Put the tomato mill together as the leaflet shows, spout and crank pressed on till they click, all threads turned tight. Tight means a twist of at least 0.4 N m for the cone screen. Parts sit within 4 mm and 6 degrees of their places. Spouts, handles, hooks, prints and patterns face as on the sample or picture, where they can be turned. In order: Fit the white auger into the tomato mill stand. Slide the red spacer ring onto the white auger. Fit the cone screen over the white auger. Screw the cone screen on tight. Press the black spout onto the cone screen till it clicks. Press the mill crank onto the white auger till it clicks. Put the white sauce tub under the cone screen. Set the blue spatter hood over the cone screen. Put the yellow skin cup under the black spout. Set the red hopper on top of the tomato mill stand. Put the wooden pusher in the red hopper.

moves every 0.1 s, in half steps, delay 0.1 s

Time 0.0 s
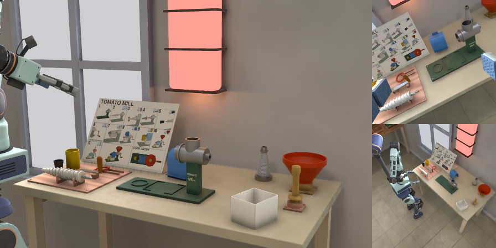C511 R405542591556544570575509434138e348466615

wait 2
R499502502500498500500
R498504504498496499500
R499506506496494500500
R498510508496492500500
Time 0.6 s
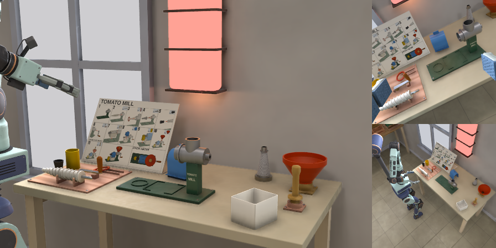C511 R405543592554545571577508436138e348466615

R497512510494490499500e490498493
R497514512494488499500e488498492
R493516514492484498500e488498492
R495520515489482499500e489498490
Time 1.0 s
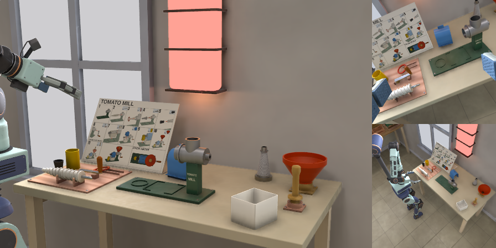C511 R404546595548548574583504444138e346465613

R494522517487480498500e489498490
R491526518488478497500e490498489
R490526520488476497500e490498484
R489528519487472496500e490496484
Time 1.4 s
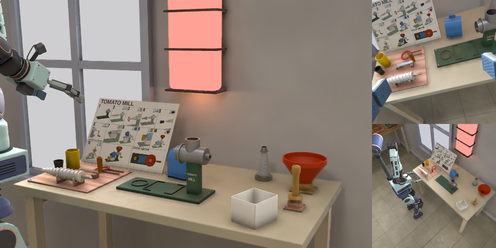C511 R403551599536554576591498458138e344465610

R489532519485470495500e491496482
R488534521483468494500e491498482
R488534521483464494500e492498480
R486536520482462491500e494498480
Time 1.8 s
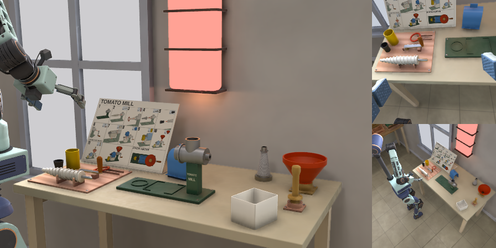C511 R400559603519562576598490483138e342464605

R485538517483460489500e499498479
R484540519483458489500e502498479
R485540517483454489500e503498479
R485542517482452487500e506498478
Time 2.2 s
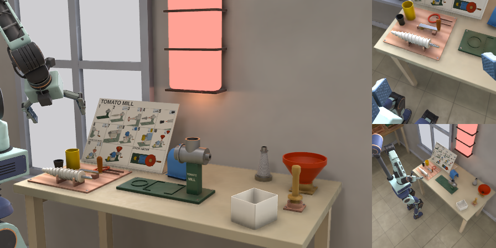C511 R397567608501570571597483517138e342463600

R488542516483450485500e508498479
R489542514485450486500e511500481
R491542514485446484500e515500483
R493542514486442482500e518500486
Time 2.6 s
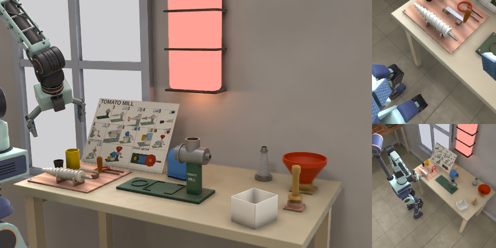C511 R394577611483579558580476555138e346463596

R496542513487442480500e519500489
R498542514487440480500e521500493
R499540515488438479500
R502540519490438480500
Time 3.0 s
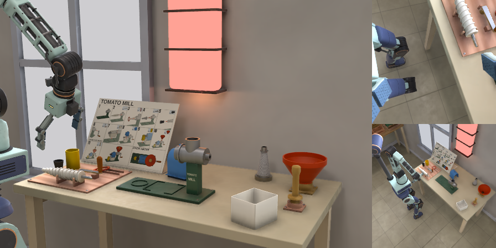C511 R394586614472587540542474587138e351463594

R505540522492436480500
R508538524494434480500
R508536529496432480500e526504515
R508534533496434480500e523504522
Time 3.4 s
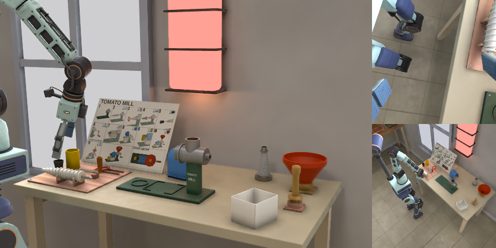C511 R395595619470593521492476597138e358464595

R510536538497430479500e524504525
R510534543499430479500e523504527
R509530546501432480500e519504529
R504530551502432481500e516506532
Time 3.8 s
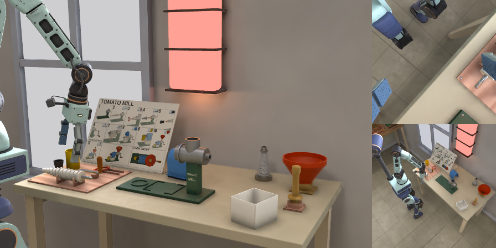C511 R397602629478597505440482578138e363465601

R501528554503434484500e510508534
R499526557503434484500e507508537
R495524560503436484500e505506536
R489522564504436487500e503506539
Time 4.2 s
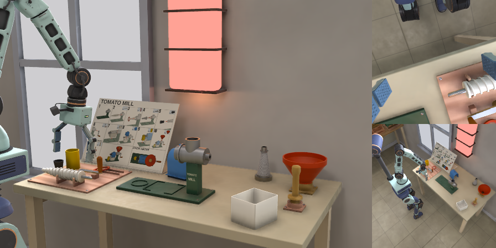C511 R397608641489599498408491539138e365467609

R485522564504438487500e499508539
R480522564506438487500e495508538
R476520564505442489500e492508536
R474516563505444489500e490508535
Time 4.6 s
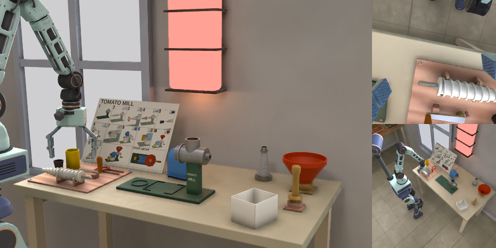C511 R393613655499600499400499493138e365469618

R469516560507444490500e488506534
R466514557506448492500e484506532
R460514554506452492500e483508532
R460514550505454494500e484508528
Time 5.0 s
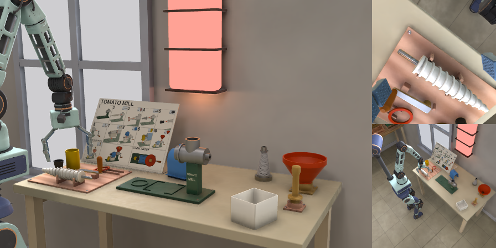C511 R385617668506600503411507454138e361471626

R460512545505456494500e483506525
R462512542505460494500e482506523
R462510537506464496500e483506521
R462508533505468498500e485506517
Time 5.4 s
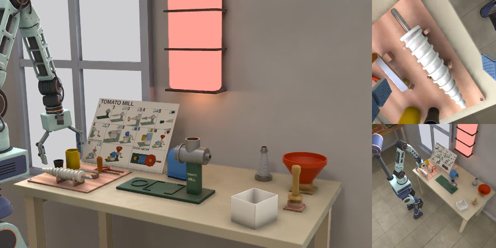C511 R377619677509599509430513429138e357472631

R466508528504472497500
R468508525504474497500
R473506520504478497500
R477504516504482497500
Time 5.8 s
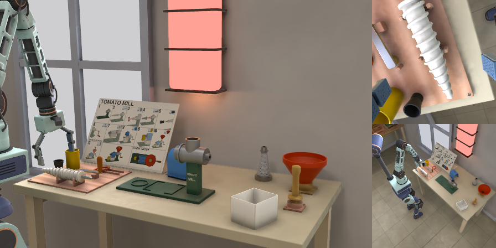C511 R370621682509599513446516417138e354473635

R481502511503488499500
R488502507500490500500
R494502504500494500500
hold
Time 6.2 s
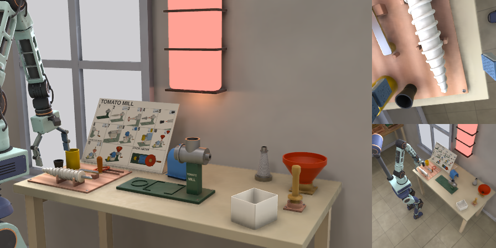C511 R367621684508599515453517413138e353474635

hold
R501512503502500501460
R504526506502502501460
R505542507500502500460
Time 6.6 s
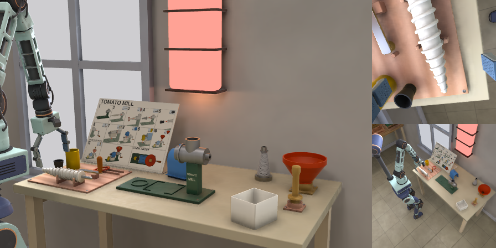C511 R367624685508598515452517414130e354475638

R504548506501500498460
R502544505501500498460
R500532504500500500464
R502518501
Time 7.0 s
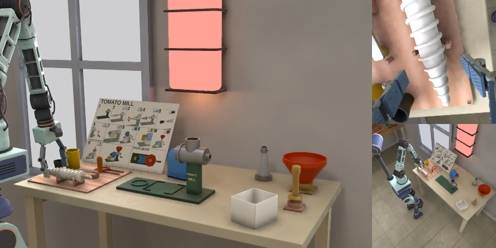C511 R368633686509598515452518414074e353481648

R500510500
hold
hold
hold
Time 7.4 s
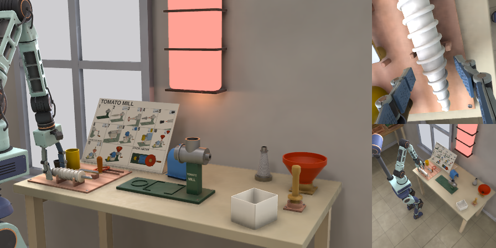C511 R368635686509598515452518414067e353482649

R500500500500500500460
R500500500500500500460
R500500500500500500460
R500500500500500500464
hold
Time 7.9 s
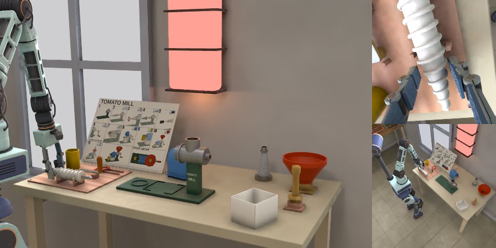C511 R368635686509598515452517414039e353482649

hold
hold
hold
hold
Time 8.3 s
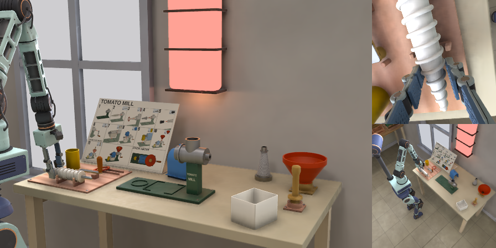C511 R368635686509598515452518414037e353482649

hold
R500478500
R503452499
R512426497501500498500
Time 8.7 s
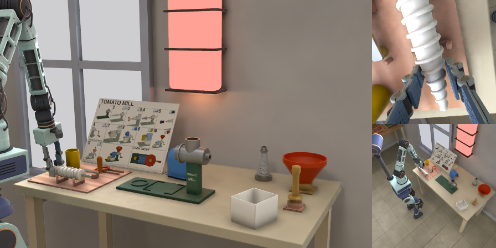C511 R368631686509598515453518414037e353481647

R529412496
R558424495503500499500
R588448493505500498500
R604472492506500496500
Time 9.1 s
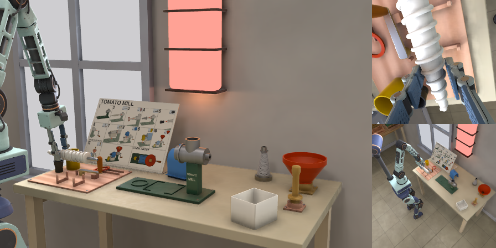C511 R380614685510598518453521414037e360471628

R605482491507500495500
R609482490507500495500
R608484488507500495500
R610484489507500495500
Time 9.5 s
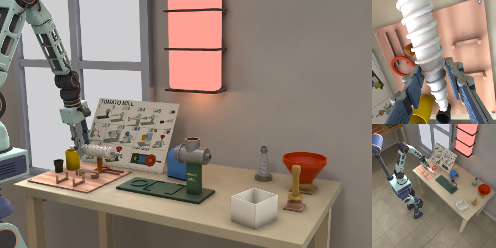C511 R403610683512596523454526415037e371472621

R607482490507500495500e546508473
R605482489507500495500e544510473
R604486486507500495500e548514470
R601490480506500496500e548518470
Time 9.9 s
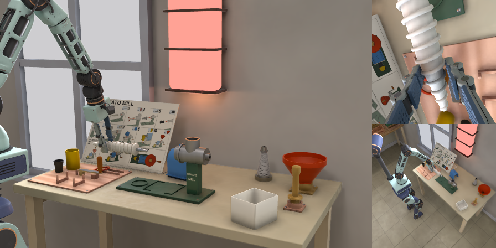C511 R424607681515595528455531416037e379473616

R586496475
R566502474
R549504477501500498500
R526502488
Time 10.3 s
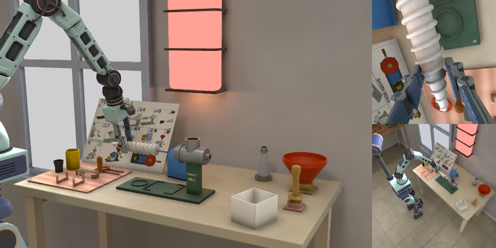C511 R442607675515594530455534417037e390478609

hold
R500500500
hold
R502500496
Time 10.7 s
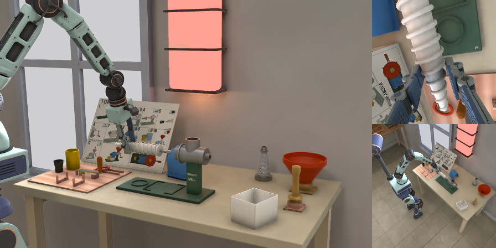C511 R443607675516594530456534417037e391478609

R513500491
R528500483
R548500474500498500500
R557500470
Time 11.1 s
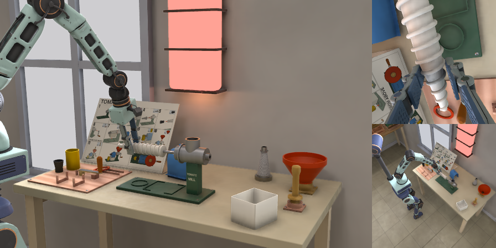C511 R449607671515594530456534417037e394480606

R551500472
R539500479
R524500487
R515500492
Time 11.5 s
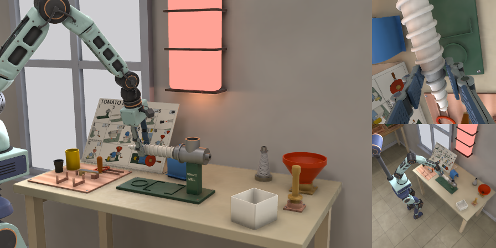C511 R458607666515594530456534417037e399482602

R510500494
R509498495
hold
hold
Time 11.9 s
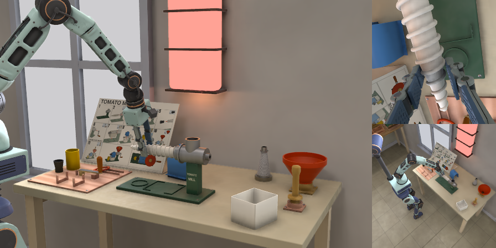C511 R460607665515594530456534417037e399483601

hold
R516500490
R534500481
R545500475
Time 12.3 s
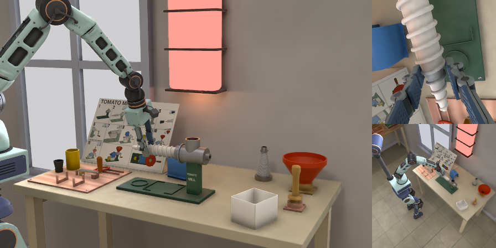C511 R463607663515594530456534417037e401484600

R548500474
R540500477
R533500483
R530500483
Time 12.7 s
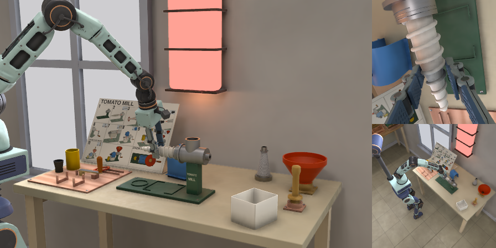C511 R472607659515594530457534417037e405488597

R536500480498502499500
R536500480
R534500481
R525500485
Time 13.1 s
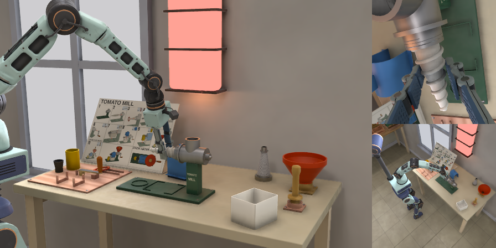C511 R479608655515594530456533416037e408491595

R515498492
R506498496
R501500498500500500526
hold
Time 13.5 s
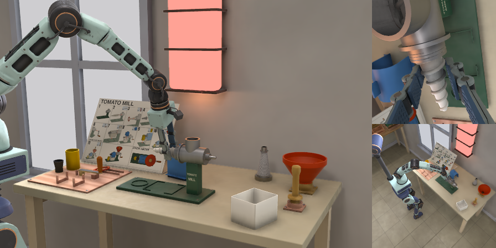C511 R481607653515594530456533416037e409492594

hold
R500500500
hold
hold
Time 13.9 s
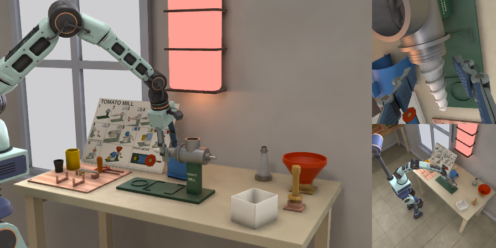C511 R482607653515594530456533416064e409492594

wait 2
R493480497
R483458494
R462440501501506503500
R444438520500510504531
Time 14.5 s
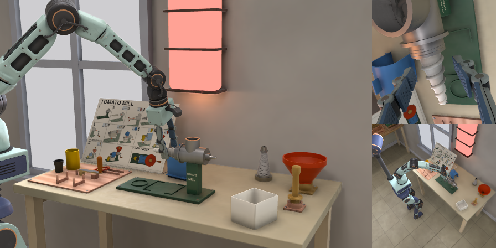C511 R479601652515594530456533417064e404486593

R430460544501516507500
R419488565500520509500
R418508574499522511500
R419512576501522512500
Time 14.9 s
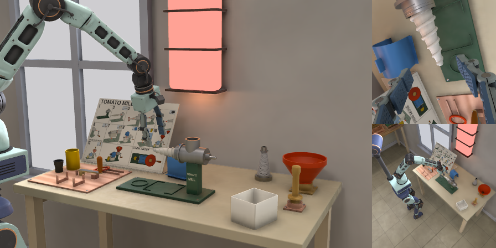C511 R463595663514595528443531424087e394479602

R421514571501522512500
R420518573502522510500
R420524573500522509500
R420528573501522512500
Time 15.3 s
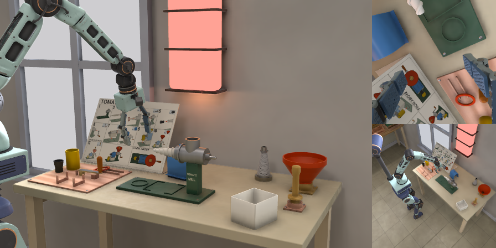C511 R448598677512596527431528433094e390477609

R423532572501522512500
R425538568502522510500
R423542567502524510500
R426544566502524510500
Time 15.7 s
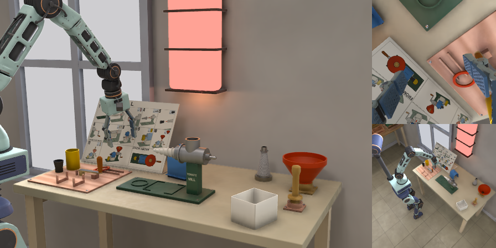C511 R429606695509596525417521448094e385480625

R428548565500522509500
R430552566500520509500
R435554562502520510500
R443556554502518510500
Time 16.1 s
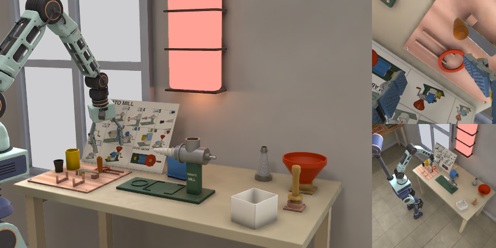C511 R415615707507597524409516461094e382484637

R462552537502512505500
R481542522501506503500
R491524509
hold
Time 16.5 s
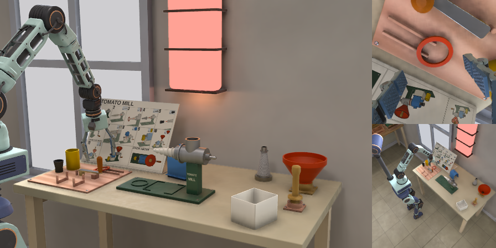C511 R406627716505597524405512471094e381491648

hold
hold
R501518503
R500538504
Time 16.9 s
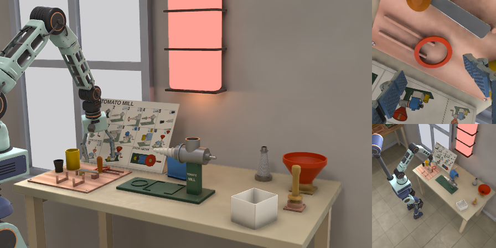C511 R406628716505597524405512471094e382493649

R502546505
R502540505
R499526502
R499510502
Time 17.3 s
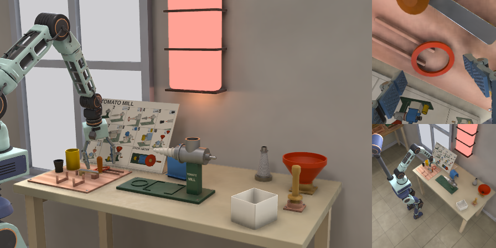C511 R406637717504597524405512471095e384498653

R500502500
hold
R500500500500502500469
hold
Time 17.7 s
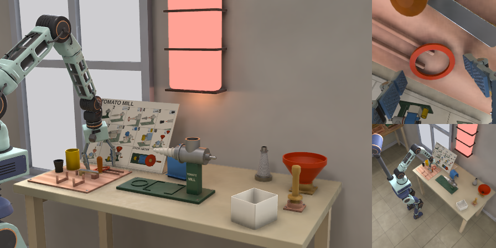C511 R406638718505597524405512471095e384498653

hold
hold
hold
hold
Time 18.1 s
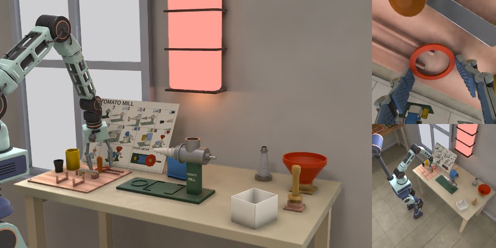C511 R406638718505597524405512472070e384498653

hold
R500500500500500500492
hold
hold
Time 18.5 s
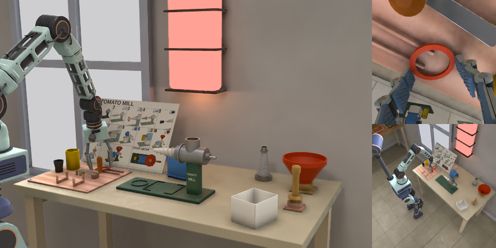C511 R406638718505597524405512472069e384498653

hold
hold
R500480500
R500454500
R502424496497498496500
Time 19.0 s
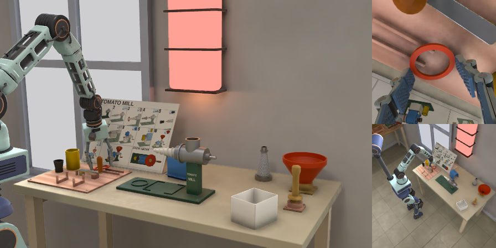C511 R406633718505597524405512472069e382495651

R506410492494498490500
R514424485485498481500
R522444477479496474500
R528460474476496471500e419486521
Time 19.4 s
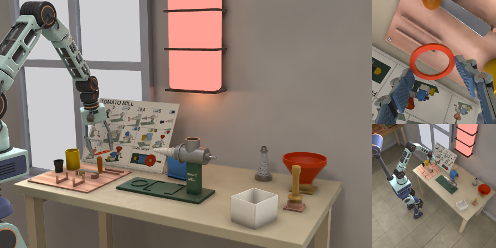C511 R409617714516597516408521468069e369486648

R532470466475496468500
R535474464475494468500
R536480462477494469500
R540484459477496469500
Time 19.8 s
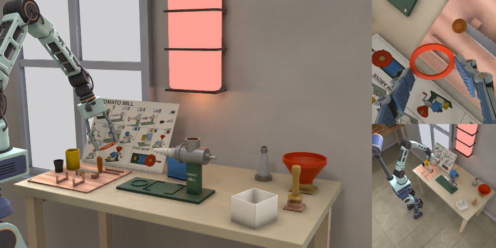C511 R416610707538593500415534459069e356485652

R538488458475496468500
R540490459475496468500
R541492457477496469500
R540492455477496469500
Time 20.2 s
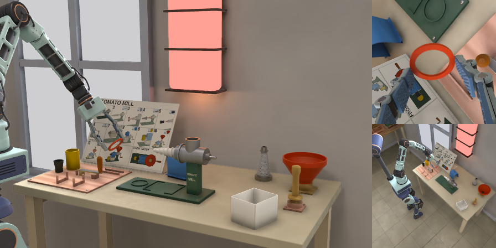C511 R425608697558580487426545450069e345490658

R540494455477494469500
R541496456476494471500
R542496454476496471500
R543496452477496469500
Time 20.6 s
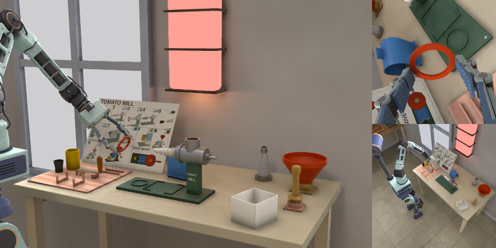C511 R434606687575562477439550439069e336498666

R543498452477496469500
R546500451477494469500
R548502452478494472500
R557506447481496475500
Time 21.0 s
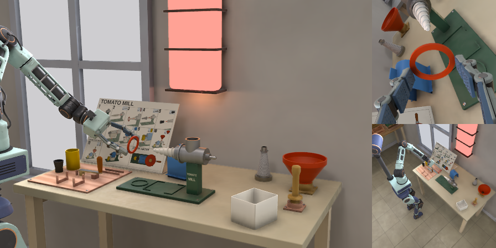C511 R444606677587539471453552428069e327515674

R564510451485498481500
R558512459492498489500
R543512472
R523508484500500500500
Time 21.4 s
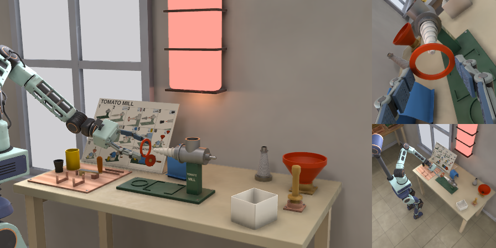C511 R456608668591529470459551424069e328529680

hold
hold
hold
R514500494
R535498483
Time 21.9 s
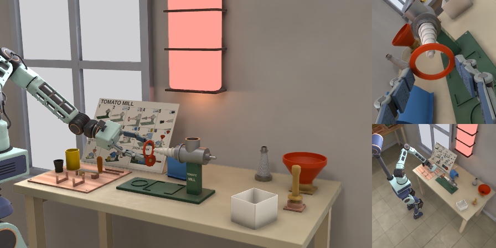C511 R457608668591529470459550424069e329529680

R558498472
R571498463
R575500461502502501500
R569500462503508504500
